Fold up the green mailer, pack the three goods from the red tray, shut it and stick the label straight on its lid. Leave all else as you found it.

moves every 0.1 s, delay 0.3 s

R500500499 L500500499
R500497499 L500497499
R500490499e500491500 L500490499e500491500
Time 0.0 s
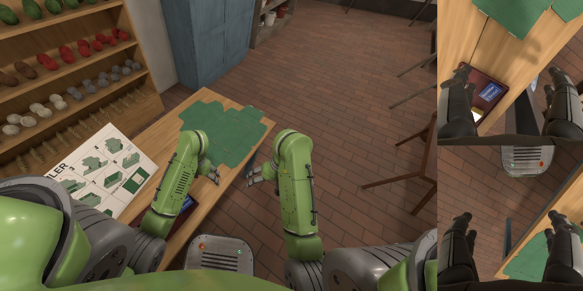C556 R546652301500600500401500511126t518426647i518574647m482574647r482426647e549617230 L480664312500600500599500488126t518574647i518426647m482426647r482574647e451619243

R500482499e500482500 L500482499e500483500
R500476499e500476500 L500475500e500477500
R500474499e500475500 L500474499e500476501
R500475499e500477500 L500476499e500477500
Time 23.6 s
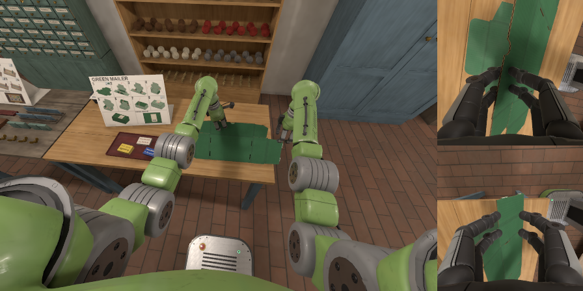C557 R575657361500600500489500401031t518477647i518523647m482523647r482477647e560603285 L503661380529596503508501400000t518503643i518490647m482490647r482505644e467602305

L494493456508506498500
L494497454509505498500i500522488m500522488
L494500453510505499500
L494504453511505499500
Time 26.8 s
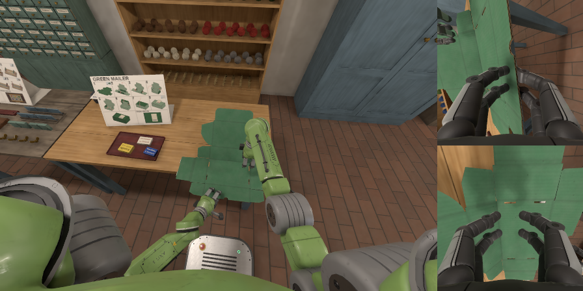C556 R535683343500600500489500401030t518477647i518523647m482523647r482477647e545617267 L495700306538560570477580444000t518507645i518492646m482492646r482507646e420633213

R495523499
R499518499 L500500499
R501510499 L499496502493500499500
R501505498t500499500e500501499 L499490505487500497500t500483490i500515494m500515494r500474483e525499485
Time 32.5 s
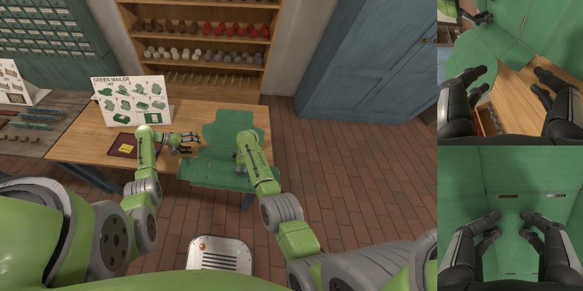C556 R529701343500600500489500401031t519477647i518524646m482524647r482477646e543624268 L465685369578560520442580484079t518548646i518453647m482453647r482547647e439632284

L504504504
L512512514500501500500
L520515519
Rt500499500r500501500 L524511514
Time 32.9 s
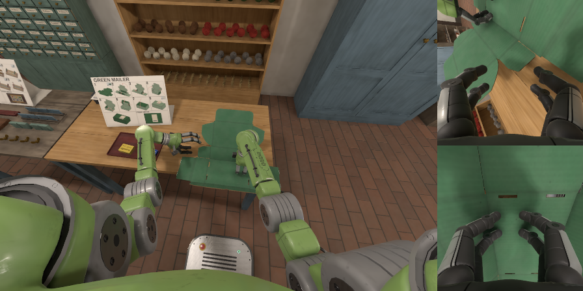C556 R529701343500600500489500401030t519477647i518523647m482523647r482477646e543624269 L465685369577560521442580484079t518548646i518453647m482453647r482547647e439633284

L524504504
L521494493
Rm500499500r500500501 L517485484
Ri500501501 L515480479
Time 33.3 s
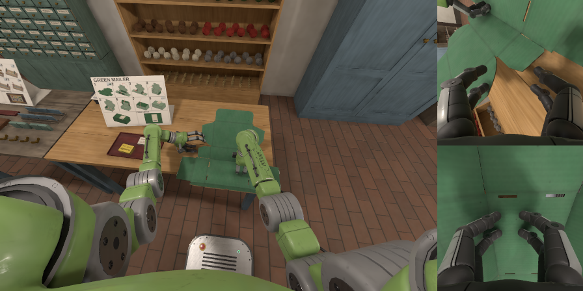C556 R529701343500600499488499401030t519478647i518523647m482522647r482477646e543624268 L472690375578560520442580484079t518548646i518453647m482453647r482547647e440630291

L515480478
Rm500501500 L519482480
Rm500502500r500499500 L522486484
L523490488t501498501
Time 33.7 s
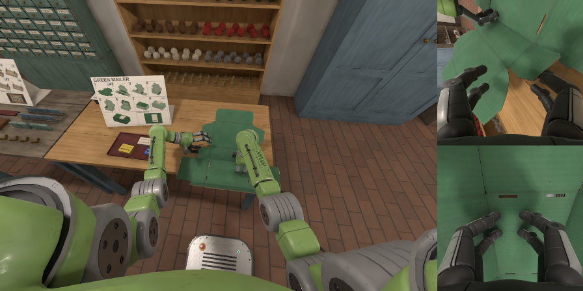C556 R529701343500600500488500401031t519477647i518524647m482521647r482478647e543624269 L479685370577561520441579484080t518549646i518453647m482453647r482547647e444634282

L513493492500501499500
L487497496t500497500
L467499495500503499500
Ri500500501m500502500r500499501 L464501486500507499500t500498500
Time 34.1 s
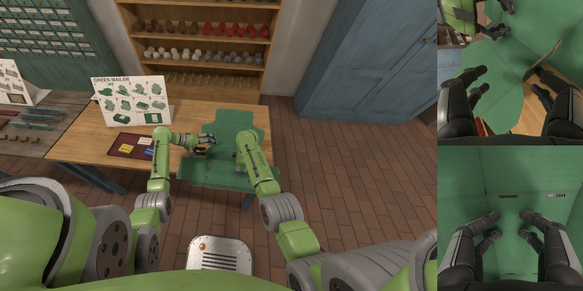C556 R529701343500600500488500401031t519477647i518524647m482522647r482478647e543624269 L487679363577561520441579484081t518550646i518453647m482453647r482547647e448637273

L470504474500511499500t500501500
L478507462500515499500
L483507454500517499500
Rm500499500 L485507451499519499500
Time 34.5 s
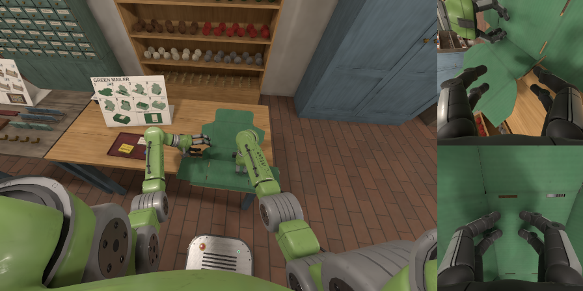C556 R529701343500600500488500401031t519477647i518524647m482522646r482477646e543624269 L478678359579560517442580488078t518547647i518453647m482453647r482547647e445636273

Rm500499500 L486509450499519499500
Rr500498501 L486509450499519499500
L487510451499517499500
L490512453500513500500
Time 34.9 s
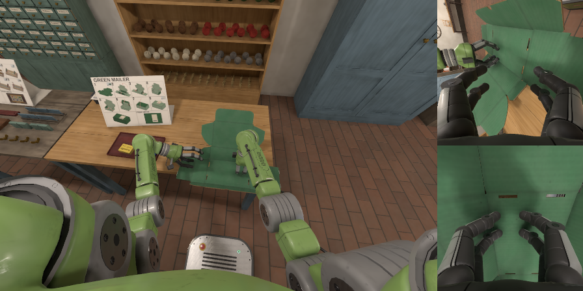C556 R529701343500600500488500401031t519477647i518523647m482524646r482477647e543624269 L469681340581558498442581502079t518548647i518453647m482453647r482547647e443636269

L497512458500509500500
L507510467499505500500
L515506480
Ri500500501 L520498496
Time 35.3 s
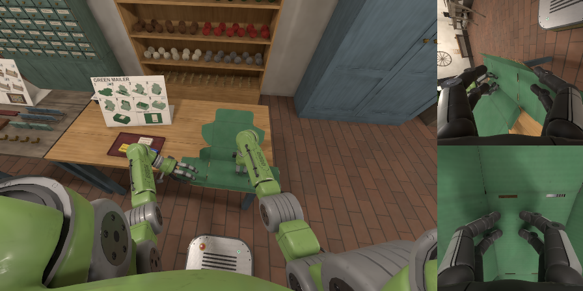C556 R529701343500600500488500401031t519477647i518524647m482523646r482477647e543624269 L464685322580557481444582514079t518548647i518453647m482453647r482547647e443635262

L521491510
L520486519
Ri500499501 L520484522
L523485519
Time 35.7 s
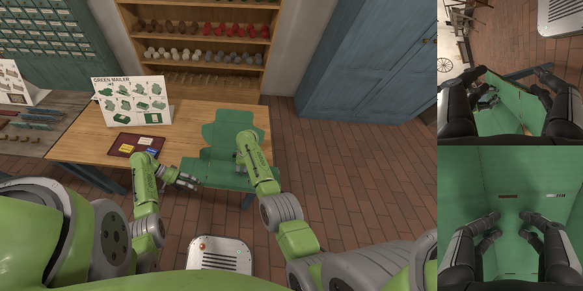C556 R529701344500600500488500401031t519477647i518523647m482523646r482477647e543624269 L468687311578558476445582517079t518548647i518453647m482453647r482548647e447636255

L526488514
L528491509
L517494506r500498500
L489497505
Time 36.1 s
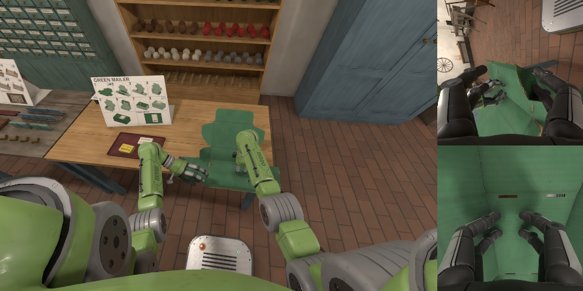C556 R529701343500600500488500401031t519477647i518523647m482523646r482477647e543624269 L477681319578558475445582517079t518548647i518453647m482453647r482549646e447635260

L465500506500498499500t500496500i500505500m500504500r500499500
L455504507500494499500t500490500m500505500
Rr500497500 L454507507500490499500i500505500m500505500
L454510506500486498500t500497500i500505500m500505500
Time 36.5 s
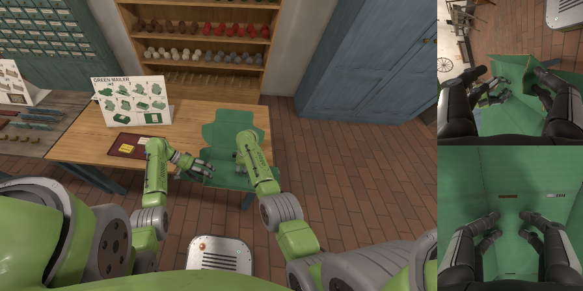C556 R528701343500600500488500401031t519477647i518523647m482523646r482477647e542624269 L482679322578557476445582517079t518548647i518453647m482453647r482549646e447635262

L454513506500484498500t500498500i500505500m500505500
L456516505500484498500t500498500i500503500m500503500r500496500
L459519506500485499500t500492499i500509499m500509499r500487500
Rt500501500r500499501 L463523505500489500500t500500499i500501500m500502500r500496500
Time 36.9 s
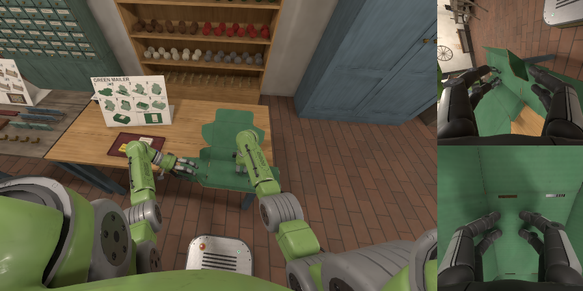C556 R529701343500600500488500401031t519477647i518523647m482523646r482477646e543624269 L465681325582556484445583510066t518539647i518457647m482457647r482549646e442634265

L472521503500493500500t500502500r500495500
L486511501r500497500
L497503500
Ri500499500 Lm500499500
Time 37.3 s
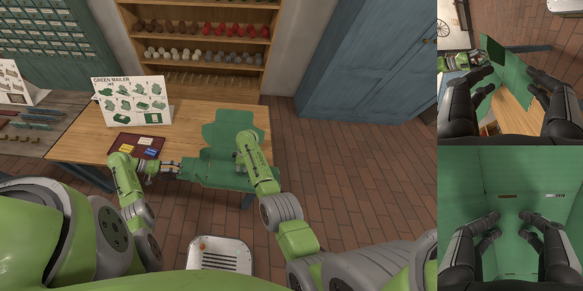C556 R529701343500600500488500401030t519477647i518523647m482523646r482476646e543624269 L445690329585552504448585497054t518534646i518465646m482465646r482541646e435636266

hold
Rr500499501
hold
Rt500499500 L501506499
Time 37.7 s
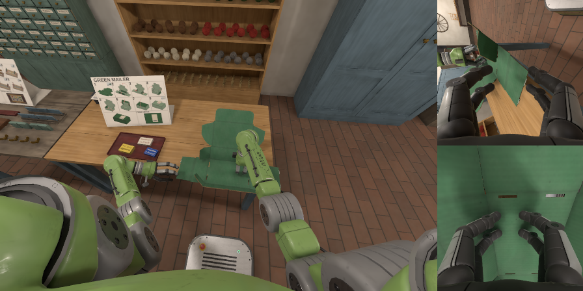C556 R529701343500600500488500401030t519477647i518523647m482523646r482477646e543624269 L441693329585552507448585496060t518538646i518462647m482463647r482538646e433636267

L502514499
L504517499
Ri500499501 L506515499
L513510498
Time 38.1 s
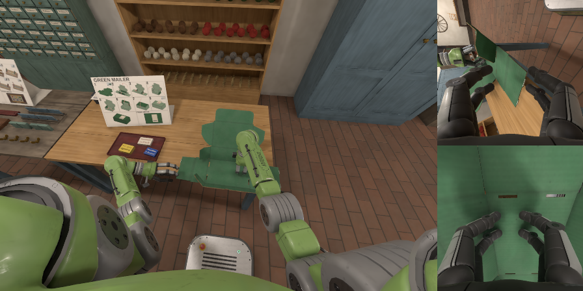C556 R529701343500600500488500401030t519477647i518523646m482523646r482477646e543625269 L441695329585553506448585496060t518538647i518462647m482462647r482538646e432637267

Rm500500501 L519503497
L523500496
L523498497
Rm500501500 L518486497500504500500
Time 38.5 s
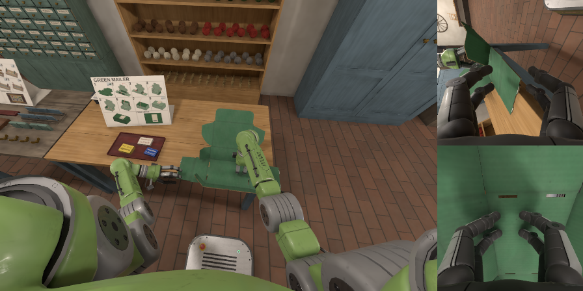C556 R529701343500600500488500401031t519477647i518523647m482523646r482477647e543624268 L444700329585552506448585496060t518538647i518462647m482462647r482538646e433639267

Rr500499501 L512470498500508501500
L513461497500512503500
L518459496501515505500t500498500i500502500m500502500
Ri500498500 L526461495501517509500t500495500i500505500m500505500r500499500
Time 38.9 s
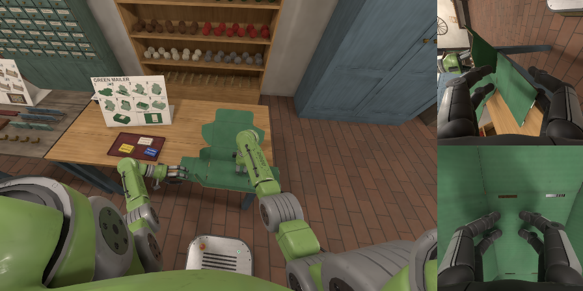C556 R529701343500600500488500401031t519477647i518523647m482523647r482477647e543624269 L453696328585553503447585498060t518538647i518462647m482462647r482538646e438640263

L534464494502517513500t500495500r500499500
L541471493503515516500t500495500i500505500m500505500r500499500
L545479493505513518500t500499500i500503500r500496500
L546488493506510519500t500495499i500509498m500509498r500488499
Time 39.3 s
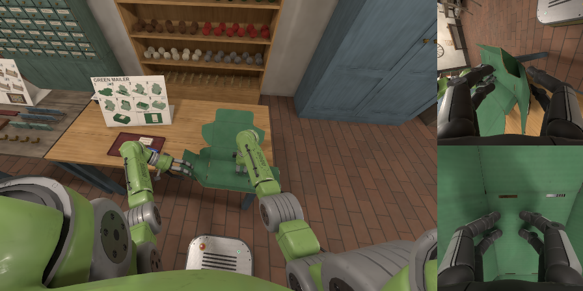C556 R529701343500600500488500401031t519477647i518524647m482523647r482477647e543624269 L462679325576563486438578512054t518535647i518465647m482465647r482540646e442633263

L545495493507506519500t500489497i500516496m500516496r500479497
L543503492507503519500i500515496m500515496r500481497
L541507493507502519500t500503501i500494502m500494502r500498501
L537511493507501518500r500503502
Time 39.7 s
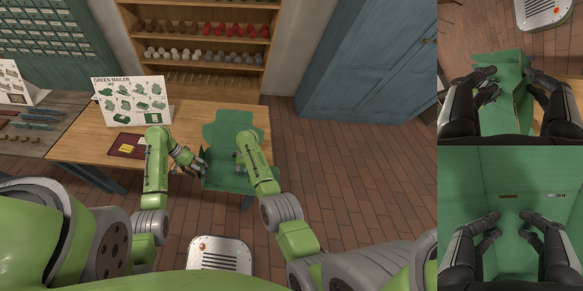C556 R529701343500600500488500401031t519477647i518523647m482523647r482477647e543624269 L480672322552583481422555529041t518530646i518472646m482473646r482536646e450630259

Ri500497500 L534515494507500517500
L531519495507500516500r500502501
L527519495506500515500t500502500i500498500m500497500r500501501
L506500498502501505500t500507500i500493500m500493500r500506500
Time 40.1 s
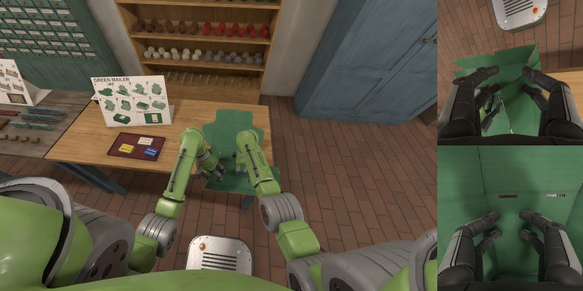C556 R529701343500600500488500401031t519477647i518523647m482523647r482477647e543625269 L495676320525596490410527535041t518529646i518472646m482472647r482531646e455634256

Rr500499500 L481474502497501493500t500508500i500492500m500492500r500505500
L465461504495500490500i500494500r500505500
L459460505496500492500
L460460505
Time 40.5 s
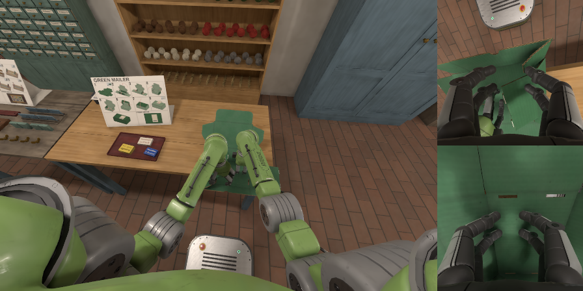C556 R528701343499600500488500401031t519477647i518523647m482523647r482477647e542625269 L501678319511599496408512536052t518534646i518466647m482466647r482537647e459635256

Rt500501500 L466458505500500500500t500502500i500497500m500498500r500501499
R501503498 L485471511501496503500t500505500i500495500m500495500r500502499
R501500498r500499501 L505491518500491504500
R501488499e500501499 L517502523500488504500i500497500e508490518
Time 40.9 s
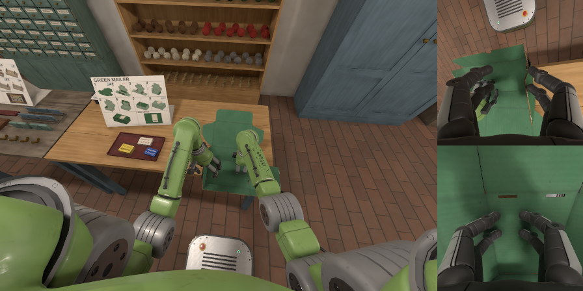C556 R529701343500600500488500401031t519476647i518523646m482523646r482477646e543624269 L487663320521598492409522535060t518538646i518462647m482462647r482541647e455626255

R501473499t500498500i500502500m500502500r500499500 L520505523501487504500
R503459498500503501500t500492500i500509500m500507500r500494500 L522510521502489505500
R507452497500507503500t500487500i500515500m500512500r500489499 L525516518503492506500
R513456498499514507500t500484500i500518500m500516500r500484500 L527524515503496508500
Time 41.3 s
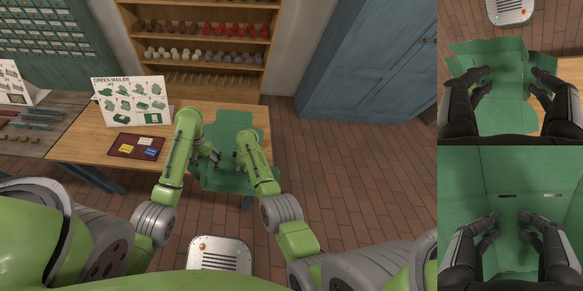C556 R529698343500600500488500401028t519477647i518521647m482523647r482476647e542625267 L487657328516599495404517523069t518543646i518458647m482458647r482543646e456620260

R519465497498521510500t500483500i500518500m500518500r500482500 L527533512502498508500
R525472497498527512500t500488500i500514500m500514500 L521541509502499506500
R527476497498530514500 L513545506502500504500
R527479497498531514500 L506548502
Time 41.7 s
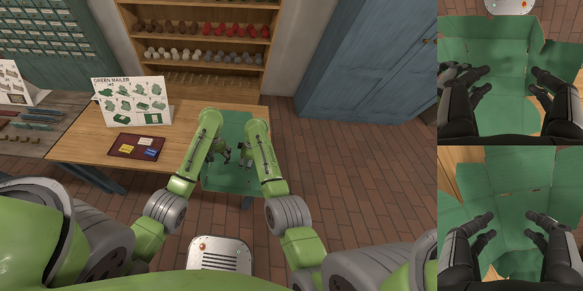C556 R532680342493600500473498404060t519462647i518537647m482537647r482463647e545620265 L498666337506600498401506513069t518543646i518458647m482457647r482543646e463621268

R526482497497531514500t500499500 L501548499
R524489500496529515500 L498544498
R521498505495527516500 L498538499
R519508509493526517500 L498529499
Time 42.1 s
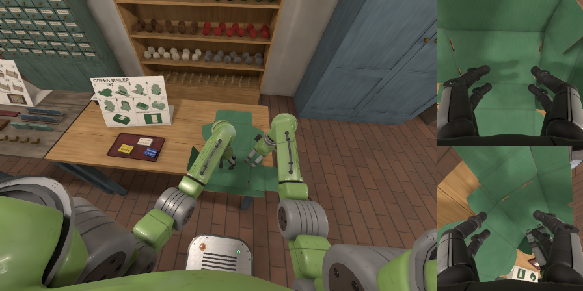C556 R543670341474596506435487425079t519453647i518548647m482548647r482453647e551616261 L503686339500600499401500513069t518543646i518457647m482457647r482543646e466628271

R518515511492525518500e516496512 L499521499500500500500e499505499
R517517511493524517500 L499512500e500506501
R515515511493522516500 L499506499
R514515510493521515500
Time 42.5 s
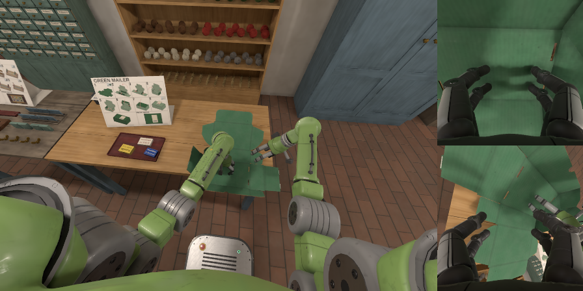C556 R551669344456589511418466454080t519452647i518548647m482548647r482453647e558614262 L503700339500600500401500513069t518543646i518457647m482457647r482543646e466632271

R514515512494522515500 Lm500499500
R514517511493522515500 Li500499500m500498500r500499501
R514516510493522516500e513511504 Le500500500
R514515510494522516500e511514502 Le500499500
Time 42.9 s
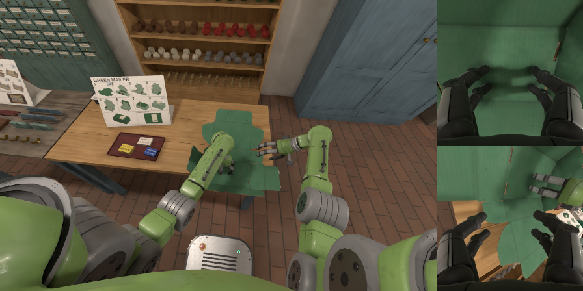C556 R557675349440578519420441488080t519452647i518548647m482548647r482453647e565613268 L503701340501600500401501513069t518543646i518458646m482458646r482544646e466633272

R513515510494521515500 Li500498501m500498501
R508510507495514509500
R503504502498506503500 Lr500499501
R500500500
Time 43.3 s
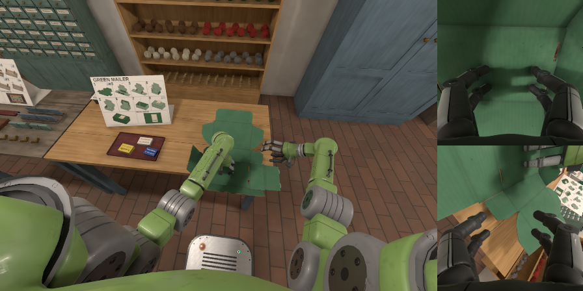C556 R563681355431565533438424519080t519452647i518548647m482548647r482453647e571617270 L503700340500600500401500513069t518543646i518458646m482458646r482543646e466632272

Lm500497501
Lr500499501
hold
R499500500 Lm500497500
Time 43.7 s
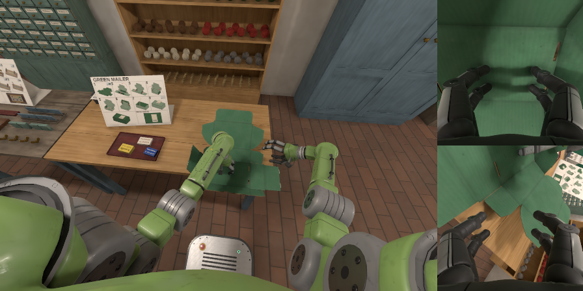C556 R566684357430560539448420530080t519452647i518548647m482548647r482453647e573618270 L503700340501600500401500513069t518543646i518458646m482458647r482543646e466632272

R498500500 Lr500499501
Li500497501
Lm500497500
R499500500
hold
R497503505
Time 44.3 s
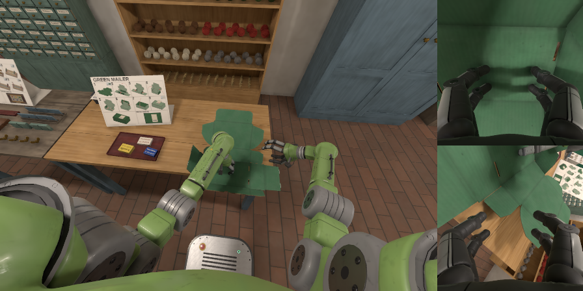C556 R565684357431560539448420530080t519452647i518548647m482548647r482453647e572618270 L503700340500600500401500513069t518543646i518458647m482456647r482543647e467632272

R493513517
R488518524500499500500 Lm500501500
R482514520 Lm500502500
R478506511
R478494500 L498506497i500496500m500502500
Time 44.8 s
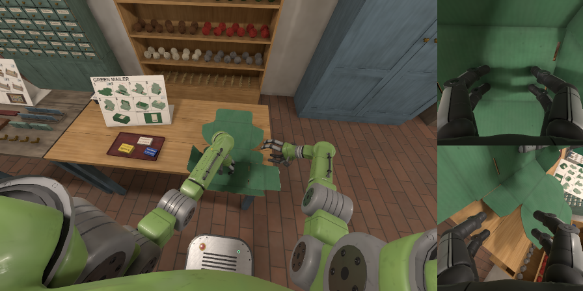C556 R564686360430560539448420530080t519452647i518548647m482548647r482453647e573619274 L503700340500600500401500513069t518543646i518458647m482455647r482543647e467632272

R480484491 Lm500502500
R481479484 Lm500502500
R480478484
R478481487
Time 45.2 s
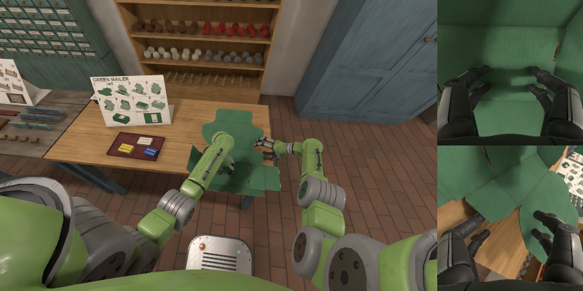C556 R556689365430560539448420529080t519452647i518548647m482548647r482453647e570619277 L503700340500600500401500513069t518543646i518458647m482456647r482543647e466632271

R475485491 Lm500502500
R474489494t500502500 Li500495500
R484493496t500503500 Li500495501m500503500
R512496493500499501500 Lr500499500
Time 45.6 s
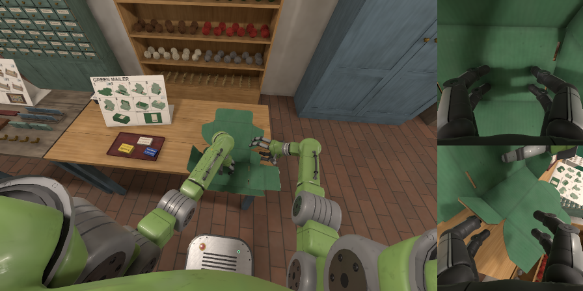C556 R549681359431561539447420529082t518451647i518548647m482548647r482453647e563620266 L503700340500600501401500513069t518543646i518458646m482456647r482543647e466632272

R532499486500497501500 Lr500499500
R533502476500493501500t500502500 Lm500501500
R522504466500489501500t500501500 Lm500499500
R511506456500485501500t500499500 Lm500499500
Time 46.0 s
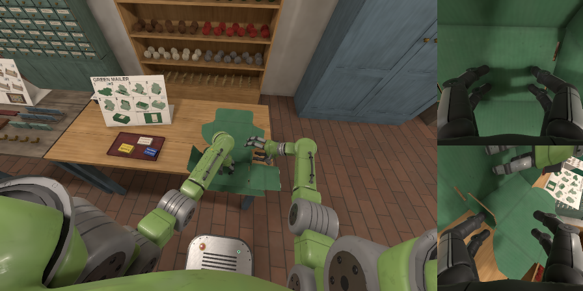C556 R544677356430560539447420529080t518452647i518548647m482548647r482453647e561619262 L503700340500600501401500513070t518543646i518456647m482458647r482543647e467632272

R504508449500482501500
R502508447500481501500
R501508447500481501500 Li500497500
R501509447500481501500
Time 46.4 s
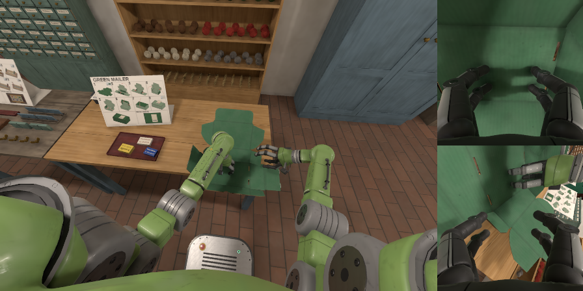C556 R553678345425559531445419523079t518453647i518548647m482548647r482453647e565619260 L503700340500600500401500513070t518543646i518457647m482458646r482543646e466632272

R500511448500483501500
R498514451499487501500
R494515457499491501500 Li500497501
R487514468 Lm500499500
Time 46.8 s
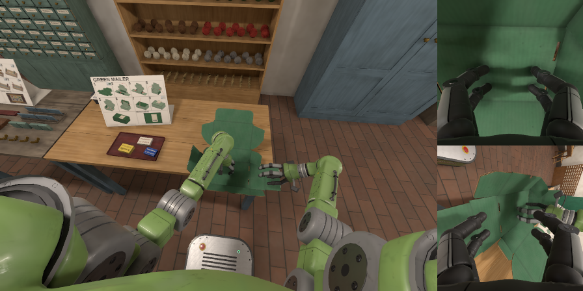C556 R555682319419558508442419505080t518452647i518548647m482548647r482453647e565619254 L503700340500600500401500513070t518543646i518457646m482458646r482543646e467632272

R482509482 Lr500499501
R479499497
R481489511500499500500
R484483520
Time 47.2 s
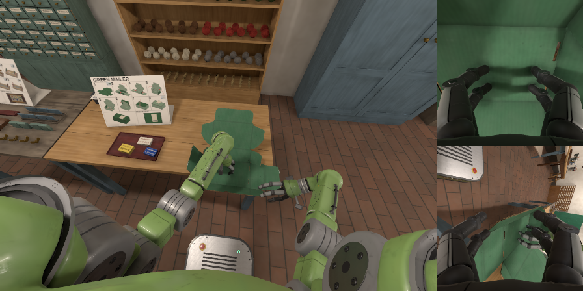C556 R552688301418557497443418497080t518452647i518548647m482548647r482453647e561620247 L503700340500600500401500513070t518543646i518457646m482458646r482543646e466632272

R485480523
R482480522
R478484518500500500500
R475489513r500503500
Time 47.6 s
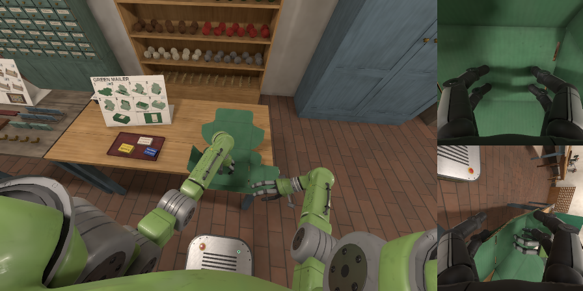C556 R545685304418557496443418497080t518452647i518548647m482548647r482451647e558619246 L503700340500600500401500513070t518543646i518457647m482457646r482543647e467632272

R485493508
R511496503r500504500
R531498499498502500500t500494500i500505500m500505500r500498500
R536499500494505500500t500489500i500511500m500511500r500490500
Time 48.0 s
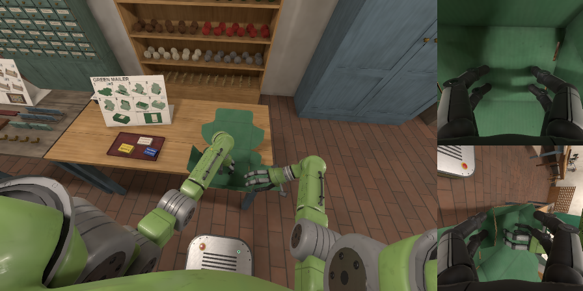C556 R537679311418558495442418497080t518452647i518548647m482548647r482450647e557617248 L503700340500600500401500513070t518543646i518457647m482457646r482543647e467632272

R532499503489508499500t500485500i500515500m500515500r500484500
R526499506484511497500t500482500i500517500m500517500r500482500 Li500498500
R521499508481514497500t500485500i500518499m500518499r500482499
R519499509480515497500t500485496i500517495m500517495r500483495
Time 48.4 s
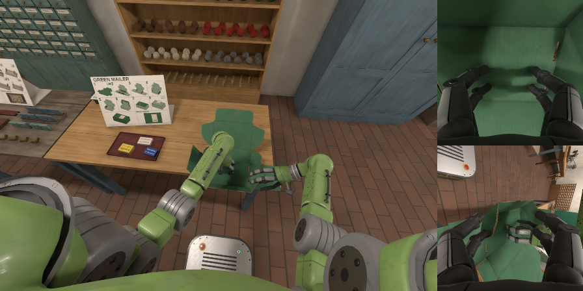C556 R545677313418557496443418502091t518446647i518553647m482553647r482448647e561615252 L503700340500600500401500513070t518543646i518457647m482457646r482543647e467632272

R518500509479515496500t500486493i500517492m500517492r500484492
R519500509479516496500t500482489i500517489m500517489r500483489 Li500498501
R516499508482514497500t500482487i500519488m500519488r500481488
R508499505490507498500t500484488i500517489m500517489r500483489
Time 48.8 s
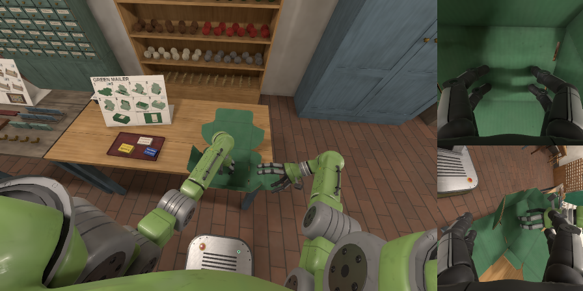C556 R555677316419559496444425535126t518425646i518575646m482575646r482424646e566612258 L503700340500600500401500513070t518543646i518457646m482457646r482543647e467632272

Rt500491491
Rt500496496i500505496m500505496 Lr500499500
hold
R499503503497503500500e500506502 Le500500500
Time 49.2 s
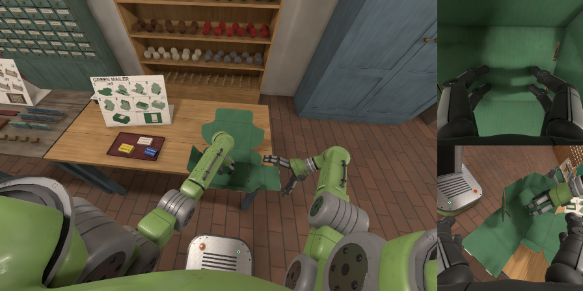C556 R561677319421561496450439561126t518406633i518595634m482595634r482405634e570609263 L503700340500600500401500513070t518543646i518457646m482457646r482543647e466632272

R498512512487511499500e502514508 Le500499500
R496520521479517497500
R496522524476519497500
R497522524476519497500 Lr500499501
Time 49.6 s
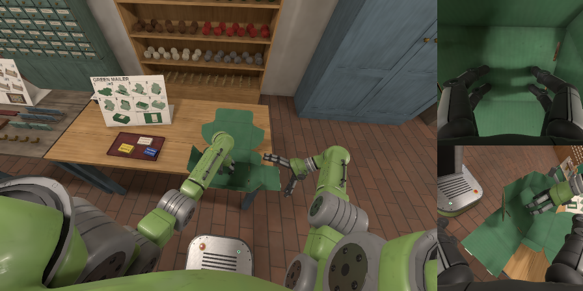C556 R562677320421562496451441564126t518399627i518602629m482602629r482398629e571610263 L503700340500600500401500513070t518543646i518457647m482457646r482543646e467631272

R496523523476519497500
R494522522478518496500
R490521520482516496500
R485518517487512497500
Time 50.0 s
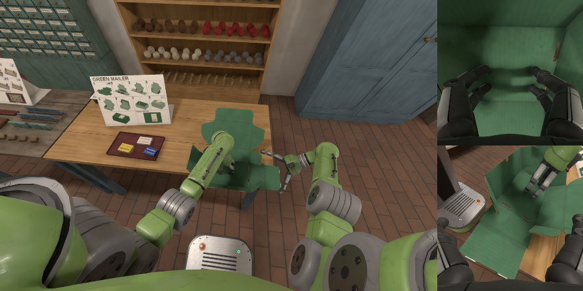C556 R560686329422563495469469590126t518399627i518602629m482602629r482398629e574613273 L503699340500600500401500513070t518543646i518457647m482457646r482543646e466630272

R479515513493507499500
R474512510498503499500
R473508506
R477503499
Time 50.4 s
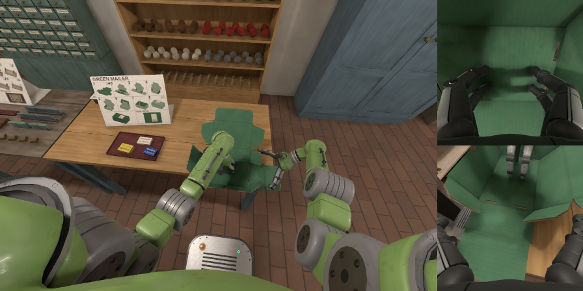C556 R557694337423564494489496599126t518399627i518602629m482602629r482398629e575614283 L503699340500600500401500513070t518543646i518457647m482457646r482543647e466630272

R486500488
R493500479502500500500
R496501477504501500500
R495502480505502500500
